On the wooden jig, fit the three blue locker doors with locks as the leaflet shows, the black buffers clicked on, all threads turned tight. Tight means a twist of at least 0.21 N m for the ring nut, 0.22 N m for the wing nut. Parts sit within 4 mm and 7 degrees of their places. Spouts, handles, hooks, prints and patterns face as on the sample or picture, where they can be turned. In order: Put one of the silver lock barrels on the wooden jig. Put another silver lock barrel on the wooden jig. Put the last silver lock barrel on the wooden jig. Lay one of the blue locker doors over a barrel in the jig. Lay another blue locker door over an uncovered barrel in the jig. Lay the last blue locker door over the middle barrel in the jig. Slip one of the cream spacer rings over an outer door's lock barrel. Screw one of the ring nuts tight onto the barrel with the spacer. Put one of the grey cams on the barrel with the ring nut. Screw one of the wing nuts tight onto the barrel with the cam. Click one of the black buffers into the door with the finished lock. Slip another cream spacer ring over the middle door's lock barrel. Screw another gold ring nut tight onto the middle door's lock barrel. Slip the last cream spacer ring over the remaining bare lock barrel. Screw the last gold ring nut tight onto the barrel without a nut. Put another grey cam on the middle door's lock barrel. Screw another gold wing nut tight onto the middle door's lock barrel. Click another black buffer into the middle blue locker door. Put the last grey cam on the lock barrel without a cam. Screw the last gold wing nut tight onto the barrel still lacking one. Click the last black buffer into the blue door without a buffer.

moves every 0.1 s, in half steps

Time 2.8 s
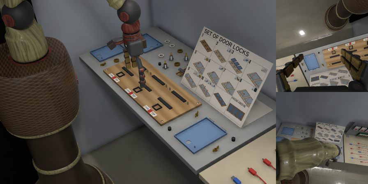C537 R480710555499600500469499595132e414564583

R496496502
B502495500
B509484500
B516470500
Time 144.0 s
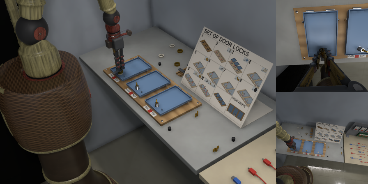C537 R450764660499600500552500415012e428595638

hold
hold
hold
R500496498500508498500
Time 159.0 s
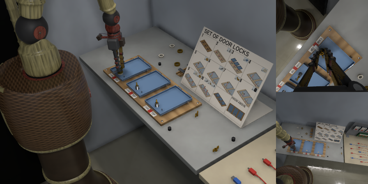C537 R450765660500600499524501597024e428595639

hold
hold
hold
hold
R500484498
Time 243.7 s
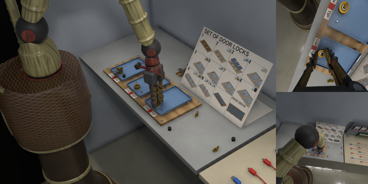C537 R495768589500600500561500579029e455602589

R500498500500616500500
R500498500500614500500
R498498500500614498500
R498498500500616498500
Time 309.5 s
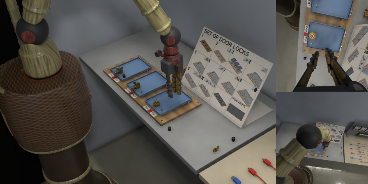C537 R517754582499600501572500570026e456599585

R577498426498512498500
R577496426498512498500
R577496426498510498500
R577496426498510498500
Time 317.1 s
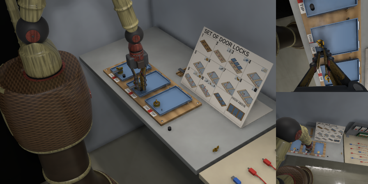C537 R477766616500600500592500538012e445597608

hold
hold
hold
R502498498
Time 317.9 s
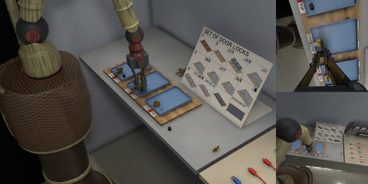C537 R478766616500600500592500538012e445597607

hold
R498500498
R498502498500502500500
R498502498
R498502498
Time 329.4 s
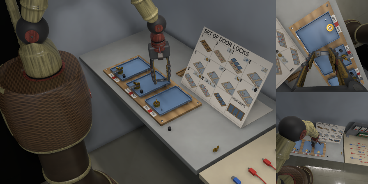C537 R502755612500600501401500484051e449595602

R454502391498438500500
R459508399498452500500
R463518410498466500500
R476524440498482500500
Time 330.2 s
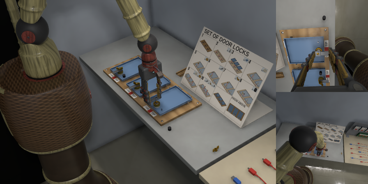C537 R492761587500600500414500448051e448596588

hold
hold
R498500500
R498504500
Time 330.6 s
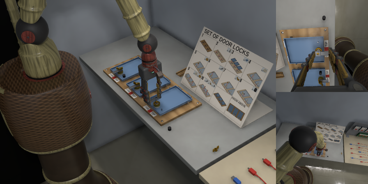C537 R492761587500600500415500448051e448596588

R498506500
R498508500
R498510500
R498512500
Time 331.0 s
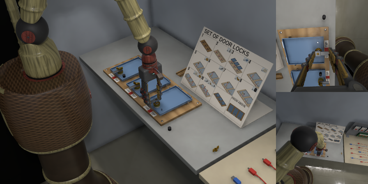C537 R492763587499600500414500448051e450598588

R498510500
R498508500
R498506500
R498506500
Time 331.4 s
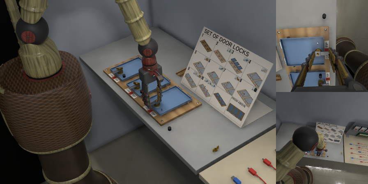C537 R492766587499600500414500448051e451600588

R498504500
R498504500
hold
hold
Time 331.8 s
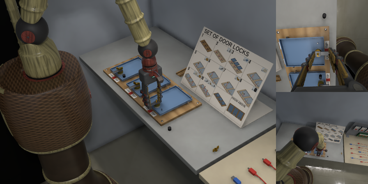C537 R492767587500600501415500448051e452601588

R498500500498498500510
hold
R498500500500500500500
hold
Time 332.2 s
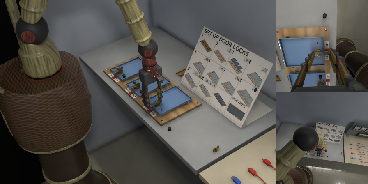C537 R492767587500600500415500448057e452601588

hold
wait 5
R498498502
hold
hold
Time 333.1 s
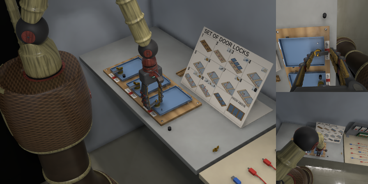C537 R492767587500600500415500448061e452601588

hold
R496484500
R498468498500500500466
R509446487500502500500
R522436472500504500500
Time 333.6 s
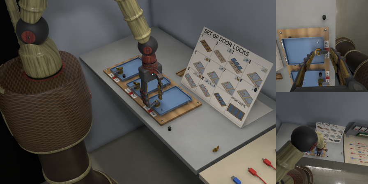C537 R492762586500600500415500448060e449597587

R544446449500514500500
R561466427500526502500
R572486417500542502500
R576494414500552500500
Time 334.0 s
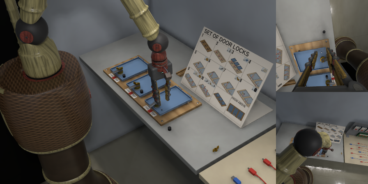C537 R504754573499600501407499464030e450596580

R572498415498556498500
R570496417498556498500
R570496419498558498500
R570496419498558498500
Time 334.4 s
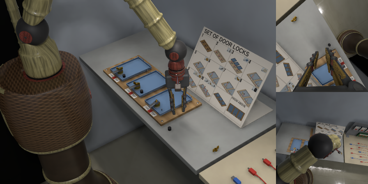C537 R520754555499600501400499505027e457603570

R572496417498558498500
R572496417500558500500
R570498419500558500500
R570502419498556498500
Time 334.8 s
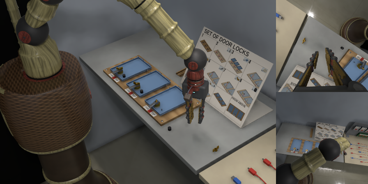C537 R536754537498600501411498546027e464613561

R569514421498554498500
R563530427498550498500
R548552444498538498500
R532566466498524498500
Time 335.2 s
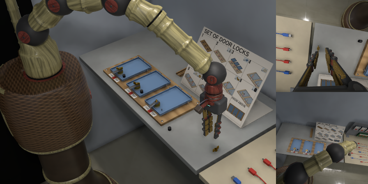C537 R549761522498600501432498574027e471629553

R513556485498512498500
R502536496
R498512502
R494502502500500498500
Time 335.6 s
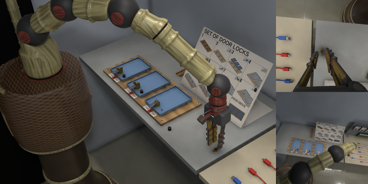C537 R551770520499600500437499577027e474637551

hold
hold
R498498502
hold
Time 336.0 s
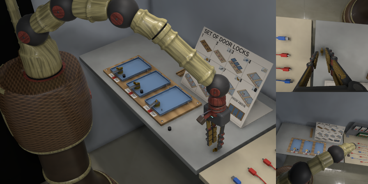C537 R551770519499600501437499577027e474637551

R498496504
hold
hold
hold
R498508500500498500500
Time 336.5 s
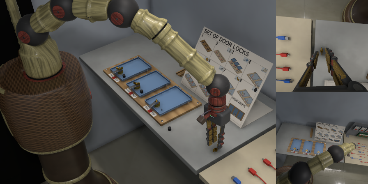C537 R552771520499600501437499577027e474637551

R498520500
R498526500500498500500
R500518500
R496512502
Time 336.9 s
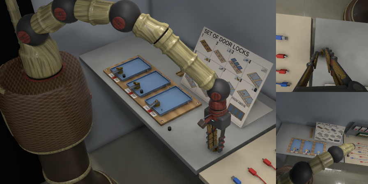C537 R552776520499600501436499577027e475641551

R496506502
R496500502
hold
R498496500500500498473
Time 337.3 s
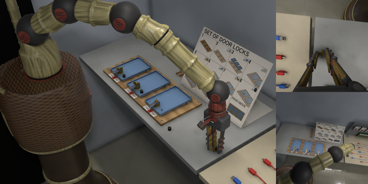C537 R552777520499600501436499576027e475642551

hold
hold
R496496502
hold
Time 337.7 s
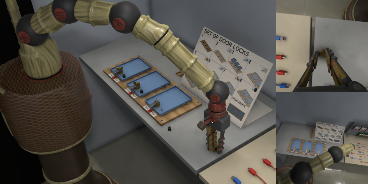C537 R552777520500600501436499577025e475642551

hold
hold
hold
hold
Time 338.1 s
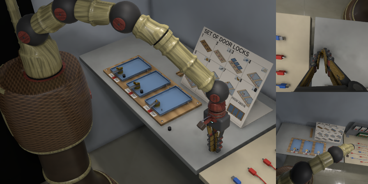C537 R552777520500600501436499576012e475642551

hold
hold
hold
hold
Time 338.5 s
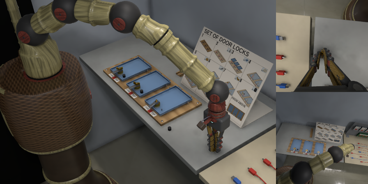C537 R552777520500600501436499576011e475642551

hold
R496494500
hold
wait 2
R498484500
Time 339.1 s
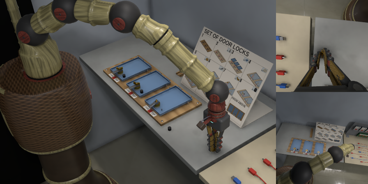C537 R551777520500600501436499576011e475642551

R496466502
R492438507500498500500
R485420515500494502500
R472412534500480502500
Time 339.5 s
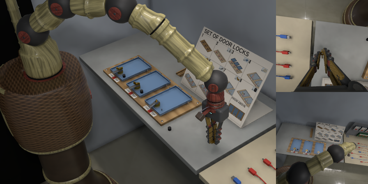C537 R550764521500600500433500574011e472632552

R456422553500460502500
R441444572500438500500
R434468581500422500500
R428488585500414502500
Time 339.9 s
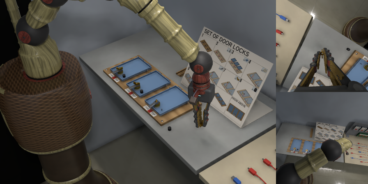C537 R538755536500600500407501536011e465615560

R430496587500410502500
R428498587500410502500
R428496587500410502500
R428494587502410502500
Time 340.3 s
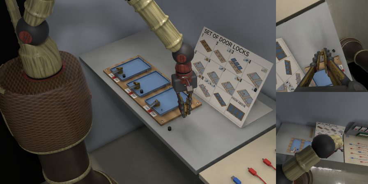C537 R523755554500600499404500471011e459605570

R428496587502410502500
R428496585502410500500
R428498585500410500500
R428498587500414500500
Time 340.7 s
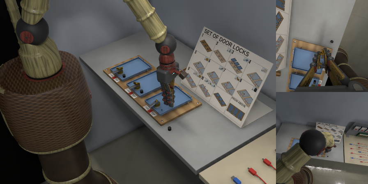C537 R508755572500600499441500419011e452598579

R430502585500420502500
R437510579502440502500
R445520566502460502500
R463524543502480500500
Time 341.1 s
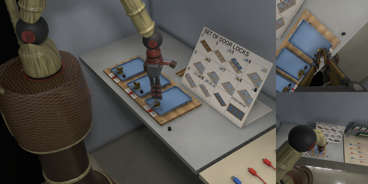C537 R496758588500600499477499403011e448595588

R479522522
R492512507
hold
R498496498500500500500
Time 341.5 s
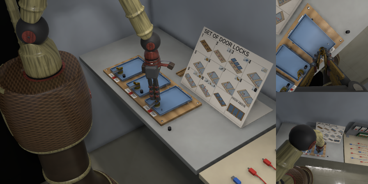C537 R495761589500600500478500402011e449597590

hold
hold
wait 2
R500498500
R500500500
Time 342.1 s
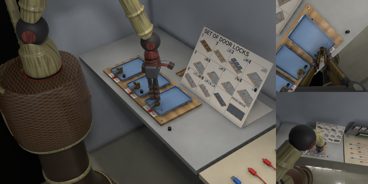C537 R495761589500600500478500402011e449597590

hold
hold
hold
R498498498
R498500498
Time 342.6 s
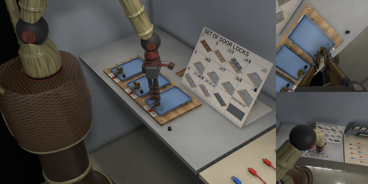C537 R495761589500600500478500402011e449597590

R498502500
R498502500
R498502500
R498502500
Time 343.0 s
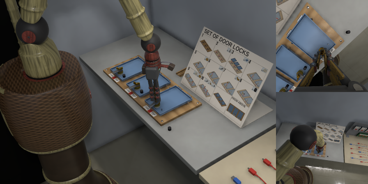C537 R495762589499600500478500402011e450598589

hold
hold
hold
R498502500
R498504500
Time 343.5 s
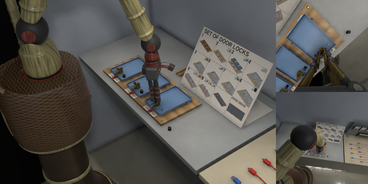C537 R495763589500600500478500402011e451599589

R498506500
R498506500500508500500
R498504500500548500500
R500500500500590500500
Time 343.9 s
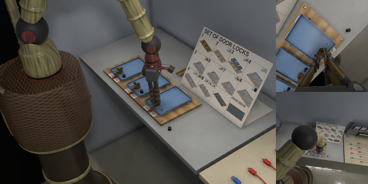C537 R495764589499600500465500406011e451600589

R500500500500612500500
R500498500500616500500
R498498500500616500500
R498498498500616498500
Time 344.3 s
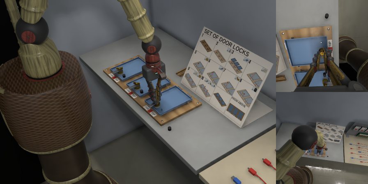C537 R495764589499600500408499461011e452600589

R498498498500616498500
R498498498500616500500
R498498498500616500500
R498498498500616500500
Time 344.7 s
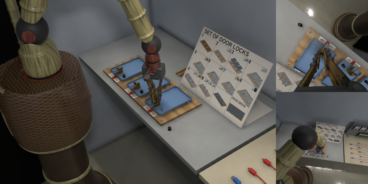C537 R495764589499600500409500542011e451600589

R498498498500616500500
R498498498500616500500
R496498498500616500500
R496498500500616500500
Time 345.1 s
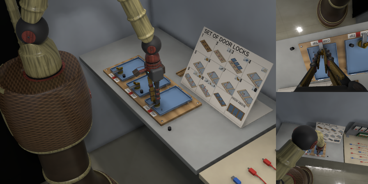C537 R495764589499600500471500596011e451600589

R496498500500616500500
R496498500500616500500
R496498500500616500500
R496498500500616500500
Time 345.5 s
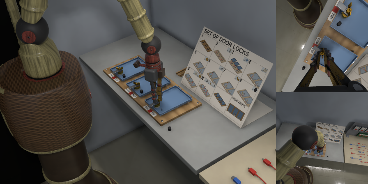C537 R495764589499600500551500586011e451600589

R496498500500616500500
R496498500500616500500
R496498500500616500500
R498498502500616500500
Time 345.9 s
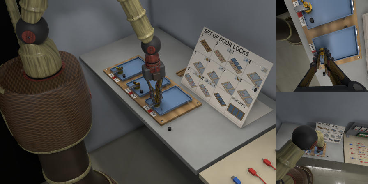C537 R495764589499600500598501519011e451600589

R498496502500616500500
R498496502500616500500
R498496502500616500500
R498496502500616500525
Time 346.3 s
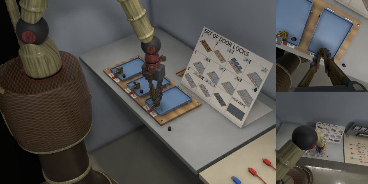C537 R495764589499600500580501440011e451600589

R498496502500616500500
R498496502500608500529
R498496500500570500500
R498496500500528500500
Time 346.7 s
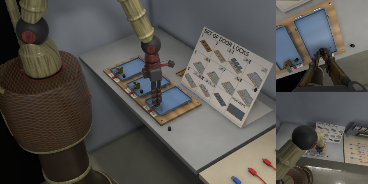C537 R495764589499600500521500402020e451600589

hold
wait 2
R498498500
hold
hold
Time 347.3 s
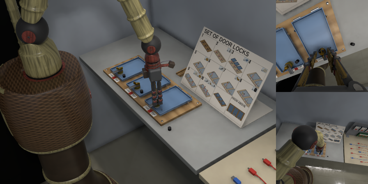C537 R495764589499600500519500402040e451600589

hold
R498494498500454500500
R500494498500408500500
R500494498500386498500
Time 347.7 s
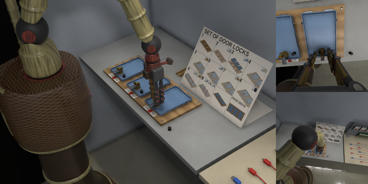C537 R495764589499600500558500418040e451599589

R498496500500384500500
R496496500500384500500
R498496500500384500500
R498498500500384500500
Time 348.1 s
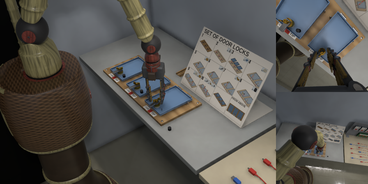C537 R495764589499600500599501489040e451599589

R498498500500384500500
R498498500500384500500
R498496500500384500500
R498496500500384500500
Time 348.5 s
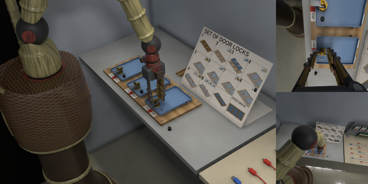C537 R495764589499600500581501558040e451599589

R498496500500386500500
R498498500500386500500
R498498500500384500500
R498496500500384500500
